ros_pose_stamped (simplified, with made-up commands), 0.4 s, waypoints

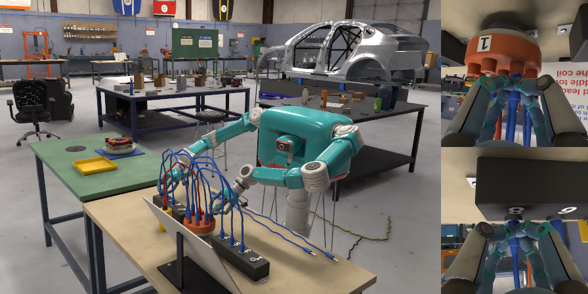R 586 -350 80, 72 11 -69, 41 73 54, 6, tips 0 -4 119, 5 0 119, 0 15 122, -16 0 121. L 550 23 110, 66 -25 -71, -29 79 -55, 6, tips 0 5 120, 5 0 119, 0 -15 121, -17 0 122. Base. Camera 1401 1173 803, -58 -76 -28, -80 60 2
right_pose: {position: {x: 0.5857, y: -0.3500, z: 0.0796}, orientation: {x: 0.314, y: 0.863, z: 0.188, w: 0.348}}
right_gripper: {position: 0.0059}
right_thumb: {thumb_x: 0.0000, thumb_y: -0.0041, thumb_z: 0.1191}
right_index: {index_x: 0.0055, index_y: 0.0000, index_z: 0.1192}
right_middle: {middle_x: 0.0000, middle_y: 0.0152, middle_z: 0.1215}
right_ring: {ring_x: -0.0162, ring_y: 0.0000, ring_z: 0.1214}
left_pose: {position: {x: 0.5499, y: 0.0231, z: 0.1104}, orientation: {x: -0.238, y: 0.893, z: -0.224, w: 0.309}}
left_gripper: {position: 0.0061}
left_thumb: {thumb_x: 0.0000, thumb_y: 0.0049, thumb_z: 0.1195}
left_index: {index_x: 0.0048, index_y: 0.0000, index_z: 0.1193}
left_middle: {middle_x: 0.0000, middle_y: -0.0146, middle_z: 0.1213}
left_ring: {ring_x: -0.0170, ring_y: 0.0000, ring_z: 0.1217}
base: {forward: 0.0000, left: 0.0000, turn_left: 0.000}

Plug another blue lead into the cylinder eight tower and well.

right_pose: {position: {x: 0.5847, y: -0.3500, z: 0.0803}, orientation: {x: 0.316, y: 0.865, z: 0.186, w: 0.342}}
right_gripper: {position: 0.0145}
right_thumb: {thumb_x: 0.0000, thumb_y: -0.0094, thumb_z: 0.1189}
right_index: {index_x: 0.0104, index_y: 0.0000, index_z: 0.1195}
right_middle: {middle_x: 0.0000, middle_y: 0.0199, middle_z: 0.1216}
right_ring: {ring_x: -0.0204, ring_y: 0.0000, ring_z: 0.1213}
left_pose: {position: {x: 0.5498, y: 0.0236, z: 0.1102}, orientation: {x: -0.240, y: 0.895, z: -0.221, w: 0.304}}
left_gripper: {position: 0.0147}
left_thumb: {thumb_x: 0.0000, thumb_y: 0.0104, thumb_z: 0.1195}
left_index: {index_x: 0.0095, index_y: 0.0000, index_z: 0.1195}
left_middle: {middle_x: 0.0000, middle_y: -0.0196, middle_z: 0.1213}
left_ring: {ring_x: -0.0220, ring_y: 0.0000, ring_z: 0.1213}
